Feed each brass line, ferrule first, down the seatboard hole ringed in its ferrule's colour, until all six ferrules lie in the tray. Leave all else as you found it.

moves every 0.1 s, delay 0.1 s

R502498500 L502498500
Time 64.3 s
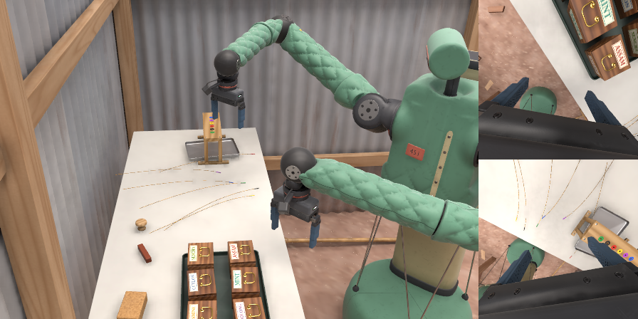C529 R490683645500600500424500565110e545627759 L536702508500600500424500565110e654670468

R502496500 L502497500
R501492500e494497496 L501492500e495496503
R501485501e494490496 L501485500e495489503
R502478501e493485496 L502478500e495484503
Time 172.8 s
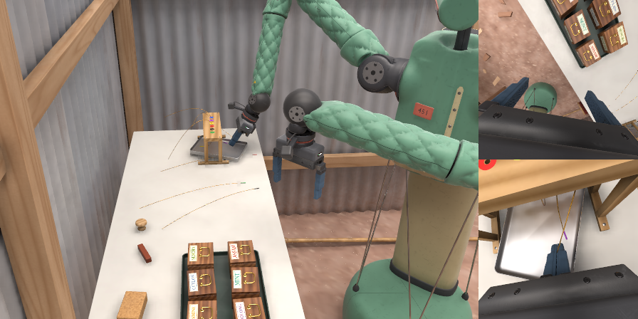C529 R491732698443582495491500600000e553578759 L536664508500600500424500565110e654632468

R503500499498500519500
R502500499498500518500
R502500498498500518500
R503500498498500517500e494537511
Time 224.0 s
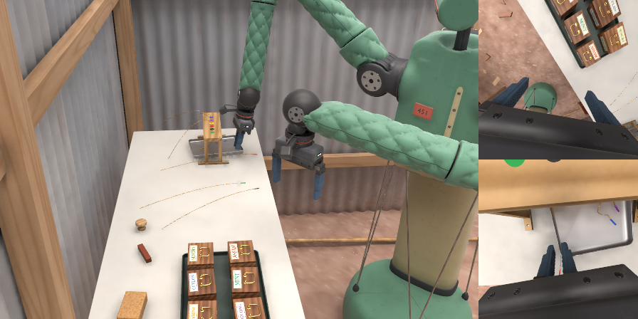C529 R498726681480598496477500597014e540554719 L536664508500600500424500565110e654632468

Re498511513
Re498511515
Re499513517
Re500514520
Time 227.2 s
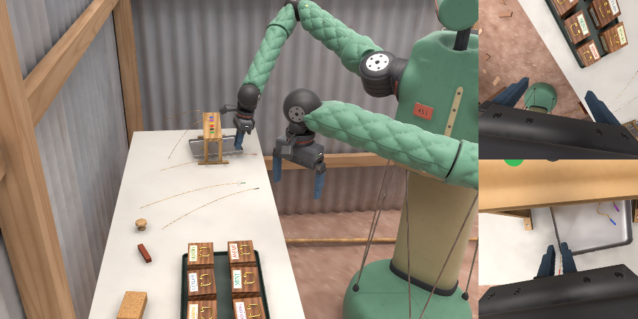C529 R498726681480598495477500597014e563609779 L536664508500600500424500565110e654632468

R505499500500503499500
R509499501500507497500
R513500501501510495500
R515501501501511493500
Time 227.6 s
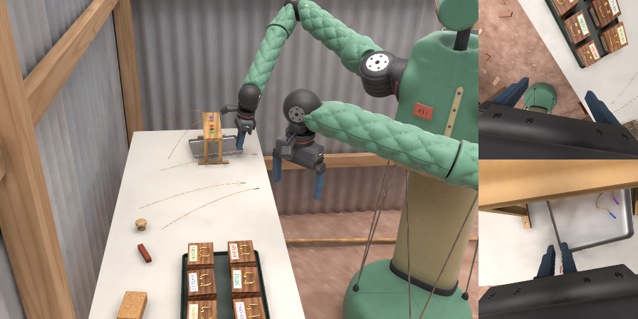C529 R502727681485599498488500599014e563609779 L536664508500600500424500565110e654632468

R517502501500513492500
R517502502500514493500e494507499
R517501502500513493500
R514500501500510494500
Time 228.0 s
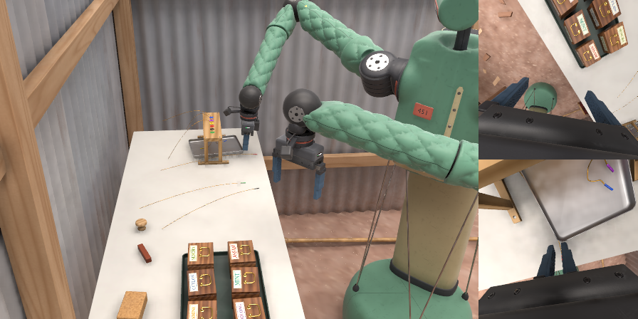C529 R507728682494600500505501600014e562610779 L536664508500600500424500565110e654632468

R511500501500508495500
R508500501500506496500
hold
hold
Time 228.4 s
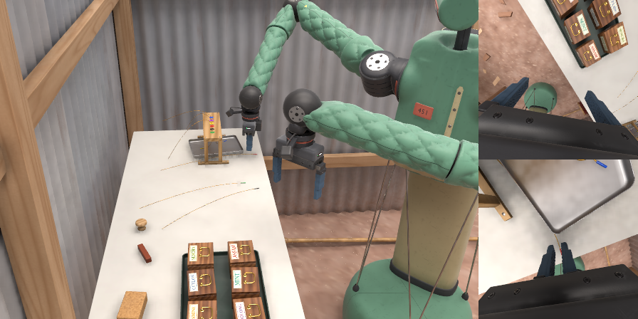C529 R510728682500600500514500599014e562610779 L536664508500600500424500565110e654632468

R502498500
hold
R502500500
R505506500499499500500
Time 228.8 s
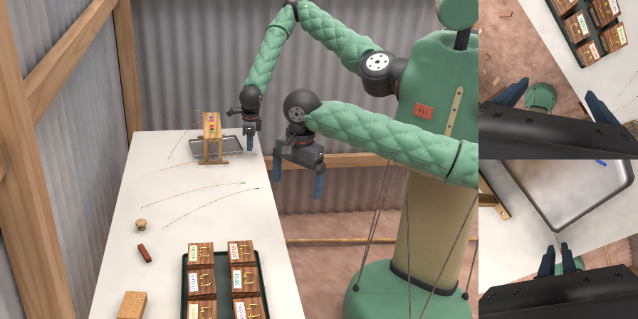C529 R511729682500600500513500599014e562610779 L536664508500600500424500565110e654632468

R508513499499498500500
R507513499500498500500
R504510500
hold
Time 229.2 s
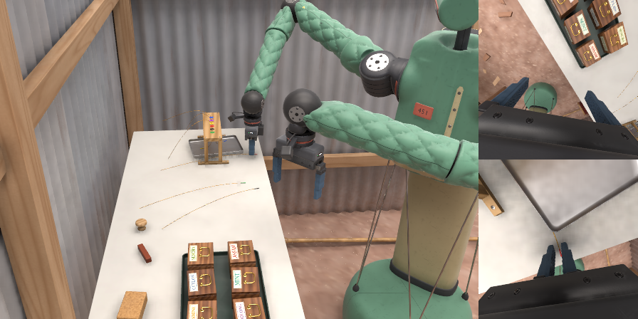C529 R513734682500600500511500599014e559611778 L536664508500600500424500565110e654632468

hold
R501500500
R501499500500500500497
hold
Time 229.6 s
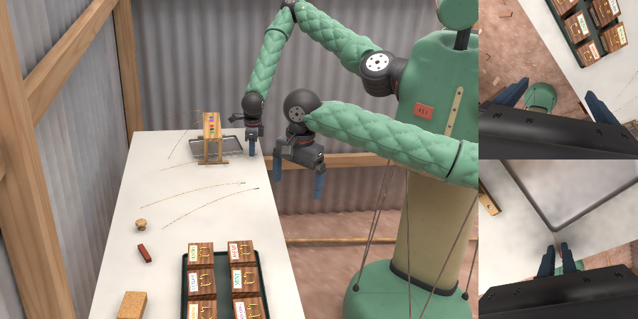C529 R513734682500600500511500599014e559611778 L536664508500600500424500565110e654632468

hold
R501499500500500501497
hold
R502499500500500500497
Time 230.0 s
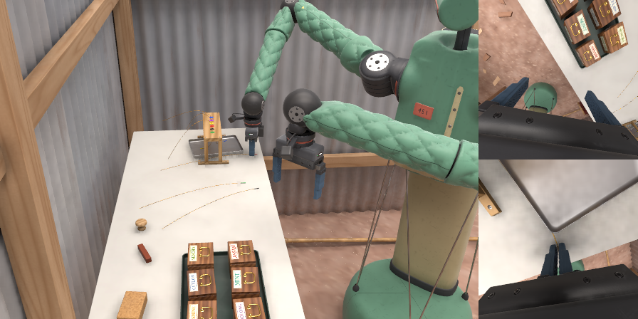C529 R513734682500600500511500599005e559611778 L536664508500600500424500565110e654632468

hold
hold
hold
hold
R504493490500500500507
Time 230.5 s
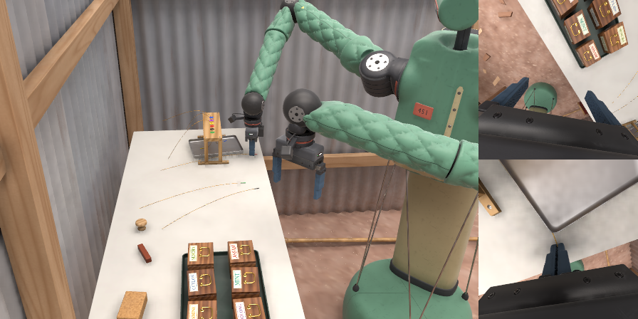C529 R513734682500600500511500599002e559611778 L536664508500600500424500565110e654632468

R507487478
R508487466500499500500e478519492
R508491457
R507494452500499500500
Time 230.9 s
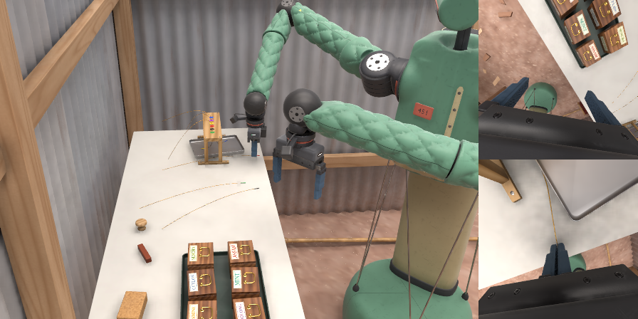C529 R516730666500600500510500599002e552617775 L536664508500600500424500565110e654632468

R507496448500498500500
R506496448 L502499500
R505496447499498500500
R505496448499497501500
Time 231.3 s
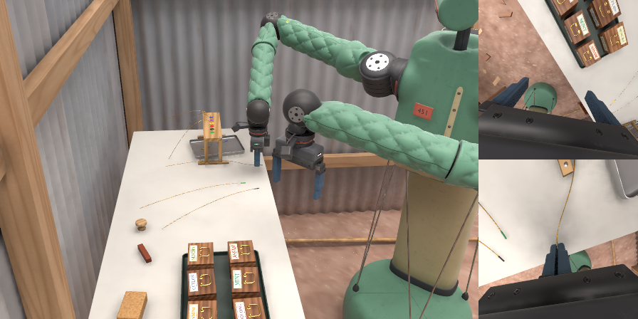C529 R517729646500600500508500600002e534630763 L536665508500600500424500565110e654632468

R505497449500497501500 L502498501
R504497447500497500500
R503497447500497500500
R503497448499497500500
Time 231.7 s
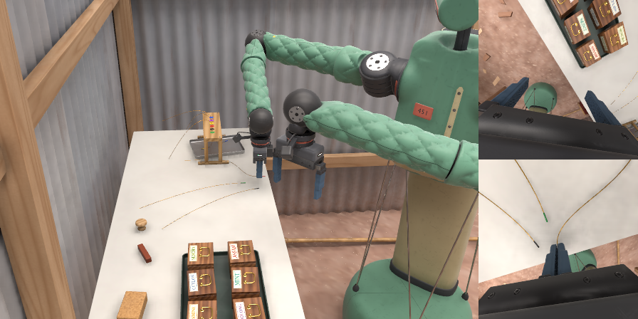C529 R518729624500600500503500600002e518644746 L536665508500600500424500565110e654632468

R504496448499497500500
R504496447500497501500e470533448
R503496448500496501500e473529446
R503497448500496500500e476527445
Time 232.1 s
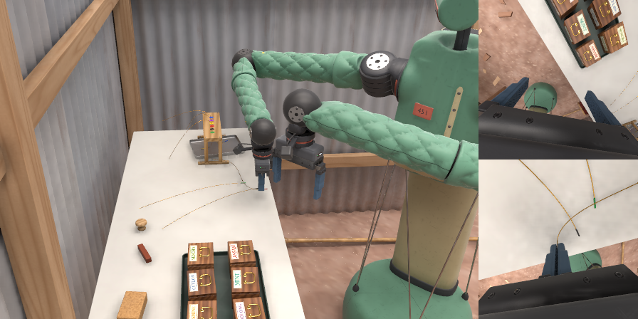C529 R519728601500600500498500600002e506657725 L536664508500600500424500565110e654632468

R503497450500497500500e479523445
R503497450499497500500e483523446
R502497455499497501500e487520451
R503497465500497501500e490514460
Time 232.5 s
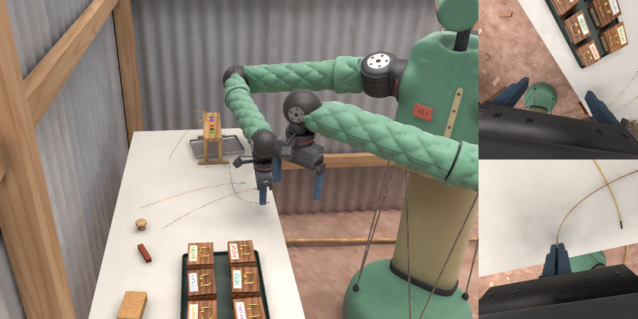C529 R520727580500600500494500600002e499666704 L536665508500600500424500565110e654632468

R503497475
R502497488
R501498496
hold
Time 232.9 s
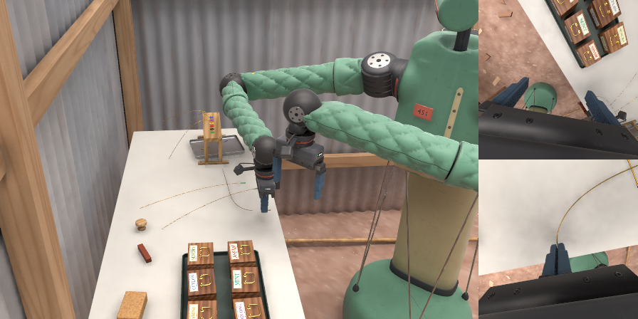C529 R520727573500600500492500600002e497668697 L536665508500600500424500565110e654632468

hold
R497487499
R493474497
R489462496
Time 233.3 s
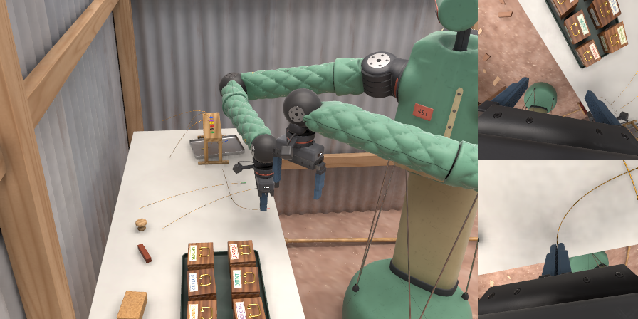C529 R518722573500600500492500600002e497666697 L536665508500600500424500565110e654632468

R485457496 L502498500
R481454497
R478454499500500501500
R473456503500500502500
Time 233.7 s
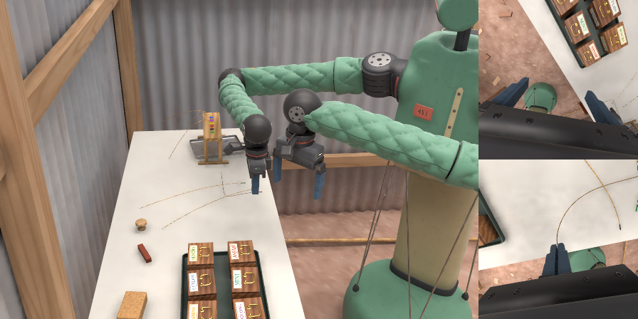C529 R510704571499600499492500600002e496661696 L536664508500600500424500565110e654632468

R469461506500500503500e499486501
R464468510500500504500e500487506
R460474515500500505500e501488510
R459482521499500506500
